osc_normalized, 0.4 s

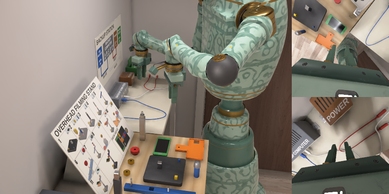R 371 -339 73, 2 1 -100, -75 -67 -2, 26. L 338 177 207, 0 -1 -100, 0 -100 1, 28. Base. Camera 656 1329 846, -16 -87 -47, -98 19 -1

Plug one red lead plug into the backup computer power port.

[-0.213, -0.354, -0.054, 0.004, 0.012, -0.792, 0.53, 0.000, 0.000, 0.000, 0.000, 0.000, 0.000, 0.48, 0.000, 0.000, 0.000]
